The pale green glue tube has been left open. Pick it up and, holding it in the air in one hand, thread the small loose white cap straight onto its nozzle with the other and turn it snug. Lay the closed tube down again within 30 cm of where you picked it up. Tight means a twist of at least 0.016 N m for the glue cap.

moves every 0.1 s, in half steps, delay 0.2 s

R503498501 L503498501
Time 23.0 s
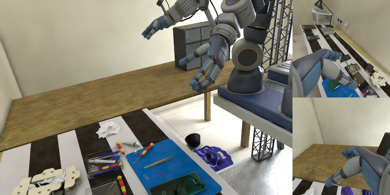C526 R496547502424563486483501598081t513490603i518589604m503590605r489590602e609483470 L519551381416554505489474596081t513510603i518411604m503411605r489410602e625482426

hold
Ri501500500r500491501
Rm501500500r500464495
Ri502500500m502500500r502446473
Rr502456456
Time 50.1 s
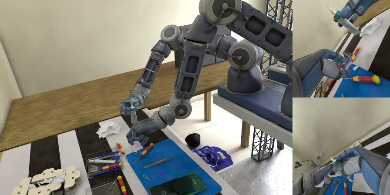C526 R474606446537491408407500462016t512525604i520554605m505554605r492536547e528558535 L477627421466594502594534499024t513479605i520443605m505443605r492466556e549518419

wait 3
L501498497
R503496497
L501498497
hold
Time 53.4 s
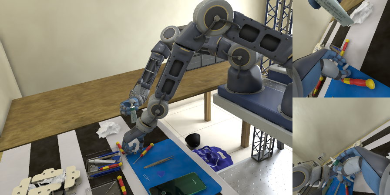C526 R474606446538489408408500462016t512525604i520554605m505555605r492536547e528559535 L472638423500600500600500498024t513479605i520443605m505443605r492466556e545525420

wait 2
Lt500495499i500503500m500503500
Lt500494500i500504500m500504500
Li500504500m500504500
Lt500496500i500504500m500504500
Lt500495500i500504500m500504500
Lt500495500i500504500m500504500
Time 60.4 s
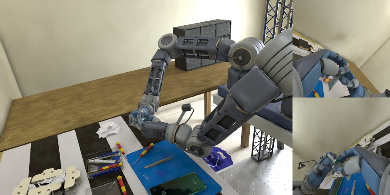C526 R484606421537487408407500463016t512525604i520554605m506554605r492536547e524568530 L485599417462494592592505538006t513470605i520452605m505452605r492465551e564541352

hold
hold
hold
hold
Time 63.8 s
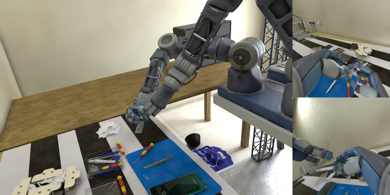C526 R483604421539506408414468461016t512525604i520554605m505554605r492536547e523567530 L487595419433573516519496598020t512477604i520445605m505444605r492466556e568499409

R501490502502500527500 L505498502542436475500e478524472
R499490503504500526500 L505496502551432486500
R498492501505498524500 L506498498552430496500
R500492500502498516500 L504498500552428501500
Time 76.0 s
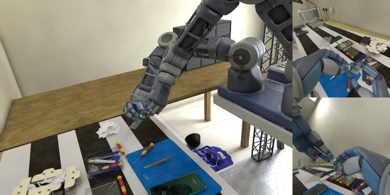C526 R482602422536521409427446458015t512526604i520554605m505554605r492536547e523566530 L488596419437577512504488599002t514468605i520453606m506454606r492466552e565502403

L501498502432584514500m499504498r500499498
L501496502432584514500r500499498
L501498502432584514500i500504498
L501498502432584514500
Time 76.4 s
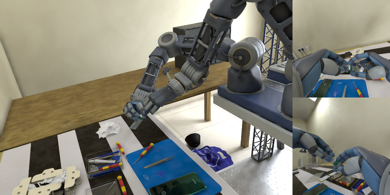C526 R482602422536521409427446458015t512526604i520554605m505554605r492536547e523566530 L488596419438577512559537571001t513468605i519454606m505454606r492465550e566502403

Rt499508498 L501498502432584514500
L501496502432584514500e512502454
L503496501434584513500
L500496500436582513500
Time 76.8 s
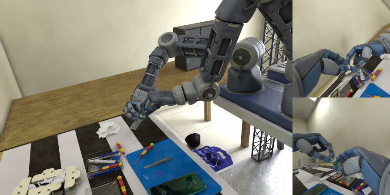C526 R482602422536521409427446458015t512526604i520554605m505554605r492537547e523566530 L488596419437577511578563500000t513468605i520455605m505455605r492464549e566502396

L501498502436580513500
L503498501438578512500
L502498499436580513500e497496519
L502498499434582513500t499494498i499502500m500503499
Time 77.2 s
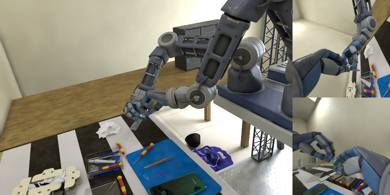C526 R482602422536521409427446458015t511526604i520553605m505554605r492537547e523566530 L488596420437577511550551430000t513467605i520455605m505455605r492464549e569502389

L503498503432584512500t499493498
L503498501432584512500t499492497i499503499
L503498501432584512500m500504498
L504500499432584512500t499494497
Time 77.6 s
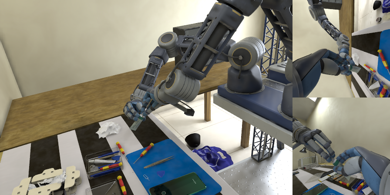C526 R482602422536521409427446458015t511526604i520553605m505554605r492536547e523566530 L488596419437577512494510401001t513467605i520454606m505454606r492464549e569501394

L504500499440572511500t500495498i499502499m500503498
Rt501509498i499496499 L502498499454554508500r500501501
L502498499474532504500
L504498500490512502500
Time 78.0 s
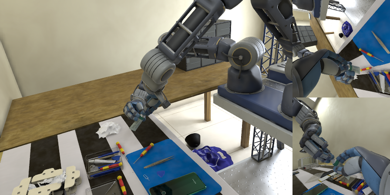C526 R482602422536521409427446458015t511526604i520553605m505554605r492537547e523566530 L488596419437577512442463428000t514467604i520454605m505455605r492464549e566501404

L504498500
L503498501500500500500
L502498499
Lt499498500i500502500m500501500
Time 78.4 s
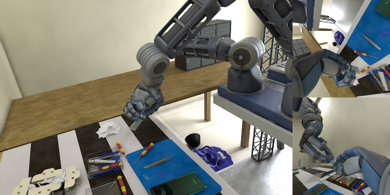C526 R482602422536521409427446458015t511526605i519553605m505554605r492537547e523566530 L488596419437577512433454442000t515466604i520453606m505456605r492465549e566501407

Lt500501500i500499500m500499500
Lt500503500i500497500m500497500
Lt500505500i500495500m500495500
Rt502509497 Lt498511500i501489500m500487500r500501502
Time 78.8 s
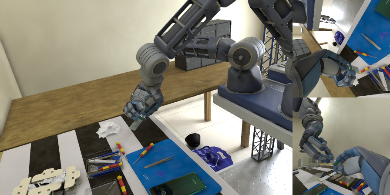C526 R482602422536521409427446458015t511526605i519553605m505553605r492536547e523566530 L488596419437577512433454442001t516467605i520452606m505455605r492465549e565501407

Li500491499m500486500r500501504
Lt498507500i500495499m500492500r500501504
Lt498503500i499499500r500500504
hold
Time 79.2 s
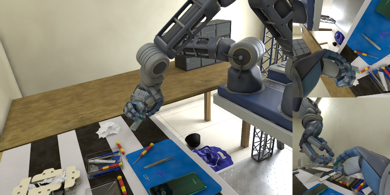C526 R482602422536521409427446458015t511526604i519553605m505554605r492536547e523566530 L488596419437577512433454442020t515476605i521443606m505444605r492466551e565501407

Lm501501500
L508492499
L516484496500498500500
L524472490505492496500
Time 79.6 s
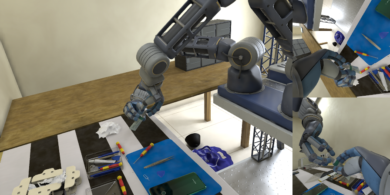C526 R482602422536521409427446458015t511526604i519553605m505554605r492536547e523566530 L488596419437577512433454442025t513479605i520442606m505442605r492466555e565501407

R503498501503502501500 L529462482510484492500
R501498504509506501500 L532458472515474490500
R499498507514512503500 L531458464520464486500
R494502511524522506500e522470523 L529462460523456482500
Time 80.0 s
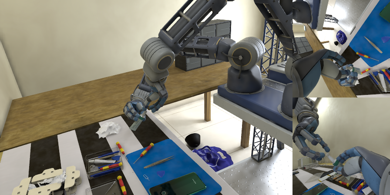C526 R482602422535522409427446458015t511526604i519553605m505554605r492537547e524565530 L492590417439578511435458436024t513479605i520442606m506442605r492466555e570498406

R493504514535528506500e527452524 L529468458523454482500
R492510518543528504500e527446519 L528472457523452482500
R488516520549526504500 L525474455521450483500
R487524520553518503500e516466507 L525480455521448483500
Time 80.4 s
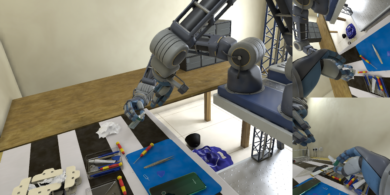C526 R480603424521539410422451460015t511526604i519553605m505554605r492537547e528559534 L499583409446584506455477414024t513479605i520442606m506442605r492466555e577494403

R488530520556506499500 L526482457520448486500
R485538517556496499500e491448471 L528486457518448486500
R481542518555488502500t502510498e486522493 L528490457516446487500
R481548518551480503500t502509498e481562501 L526494457514446488500
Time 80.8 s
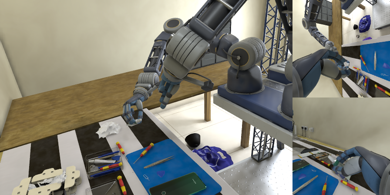C526 R477610429510570429418466454015t511526604i519553605m505554605r492537547e531548534 L504579399455589501489495401024t513479605i520442606m506442605r492466555e582491400

R483552517549474504500e473540481 L526496457514446488500
R486552514543468504500e467510461 L523498461511452489500
R490550513536468505500t502510497e469508461 L520500468509460490500
R493548509527474504500t501509497 L515500477506470493500
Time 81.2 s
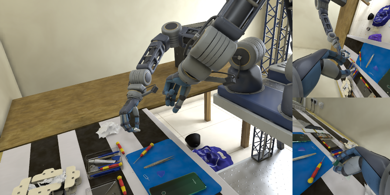C526 R473621434516591462426486434015t512526604i519553605m505553605r492537547e527554532 L510578390465594495529506405024t513479605i520442606m506442605r492466555e589489400

R496546506519482503500 L509498486503480497500
R497538503512490502500e484500476 L506498493
R500530500505496502500t501509498e487494479 L503500497500498500500
R500522500e494500490
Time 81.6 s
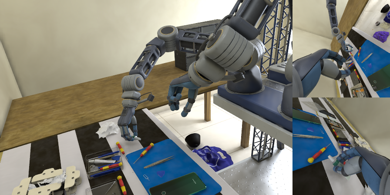C526 R471632436518597485441499420015t512526604i519553605m505554605r492537547e522558526 L513578384471596493551509414024t513479605i520442606m506442605r492466555e592488400

R503518501 L503498501
R503508501
R502504499
hold
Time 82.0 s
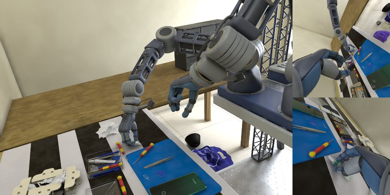C526 R471638437518598488442501419015t512526604i519553605m505554605r492537547e520558523 L513578384472596492552509415024t513479605i520442606m506442605r492466555e592488400

hold
R501498502t501508498i500496499m500498500
Rt500504499i500498500m500499500
Rt500499500i500501500m500501500
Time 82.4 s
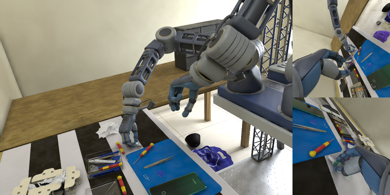C526 R471639436518598488442500419015t512526604i519553605m505553605r492537547e520558523 L513578384472596492552509415024t513479605i520442606m506442605r492466555e592487400

Rt500497500i500503500m500502500
Rt500496500i500505500m500505500
Rt501490500i500510500m500511500r500499503
Ri500507500m500512500r500498505
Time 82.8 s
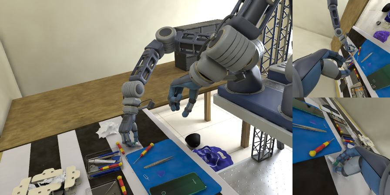C526 R471639437518598488442500419018t512524605i519554605m505554605r492537547e520558523 L513578384472596492552509415024t513479605i520442606m506442605r492466555e592487400

Rt501494500i500505500m500511500r500498506
Rm500507500r500499505
Rm500505501r500499503
Rm500502501
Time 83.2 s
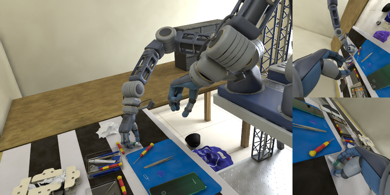C526 R471639437518598488442500419037t512515605i519563605m505566604r492535552e520558523 L513578384472596492552509415024t513479605i520442606m506442605r492466555e592487400

Rr500500501
Rm500500501
R502494499m500499501
R502490499
R503478503501500502500m500496500
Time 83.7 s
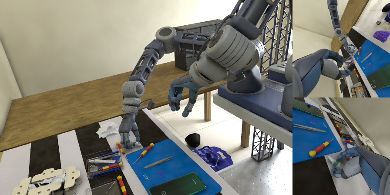C526 R471638437518598488442500419039t513514605i519563605m505568605r492534555e520558523 L513578384472596492552509415024t513479605i520442606m506442605r492466555e592487400

R505464507500500504500
R512446514501502513500m500497499
R521434526504502520500
R526436533503502525500m500499500e545400510
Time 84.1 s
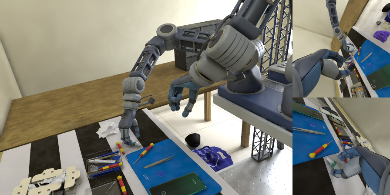C526 R471633438515598488442499419037t513514605i519563605m505565606r492534555e521555524 L513578384472596492552509415024t513479605i520442606m506442605r492466555e592487400

R526446533503502525500e545410506
R525452531503502523500e545426506
R527456530502502521500e548460528
R531452535503502525500
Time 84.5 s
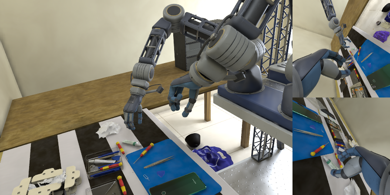C526 R476620444497600491441491420037t513514605i519563605m505564605r492534555e530535526 L513578384472596492552509415024t513479605i520442606m506442605r492466555e592487400

R532442541504504531500
R526446537503504529500e559520567
R519462525502502521500e541506538
R510480513503500512500
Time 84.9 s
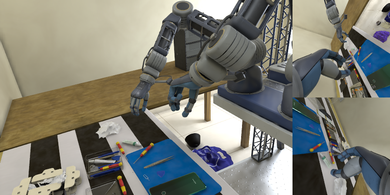C526 R481610452478597493442481421037t513514605i519563605m505564605r492534555e542533538 L513578384472596492552509415024t513479605i520442606m506442605r492466555e592487400

hold
hold
hold
hold
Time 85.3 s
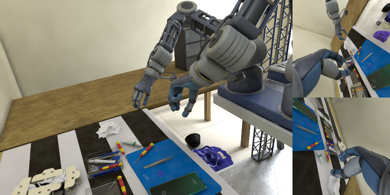C526 R483606455470595494443478421037t513514605i519563605m505564605r492534555e548533543 L513578384472596492552509415024t513479605i520442606m506442605r492466555e592487400

hold
hold
hold
hold
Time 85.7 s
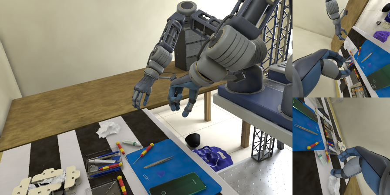C526 R483606455471595494443478421037t513514605i519563605m505564605r492534555e548533543 L513578384472596492552509415024t513479605i520442606m506442605r492466555e592487400

hold
hold
hold
hold
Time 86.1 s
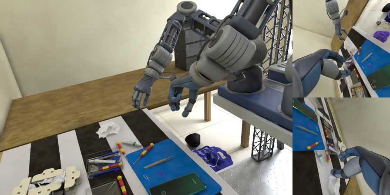C526 R483606455471595494443478421037t513514605i519563605m505564605r492534555e548533543 L513578384472596492552509415024t513479605i520442606m506442605r492466555e592487400

done
